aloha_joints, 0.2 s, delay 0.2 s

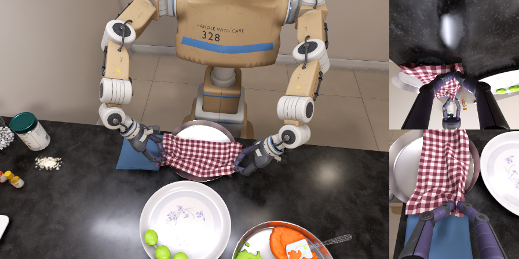R joints 100 17 -119 41 -54 53 132, 551 -186 46, 2 55 -84, 100 -3 0, 0, tips 0 -6 147, 0 9 149. L joints 97 -1 -120 27 -49 55 -37, 563 68 46, 2 -56 -83, 100 4 0, 0, tips 0 8 147, 0 -8 148. Torso joints 487. Camera 1024 -19 867, -58 -7 -81, -11 99 0
[1.689, -0.017, -2.100, 0.476, -0.860, 0.961, -0.646, 0.00, 0.000, 0.008, 0.147, 0.000, -0.008, 0.148, 1.744, 0.296, -2.077, 0.712, -0.950, 0.927, 2.302, 0.00, 0.000, -0.006, 0.147, 0.000, 0.009, 0.149, 0.487]

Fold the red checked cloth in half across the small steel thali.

[1.694, -0.008, -2.081, 0.495, -0.882, 0.940, -0.658, 0.00, 0.000, -0.009, 0.139, 0.000, 0.014, 0.137, 1.744, 0.306, -2.065, 0.727, -0.956, 0.913, 2.301, 0.00, 0.000, 0.024, 0.128, 0.000, -0.034, 0.118, 0.487]
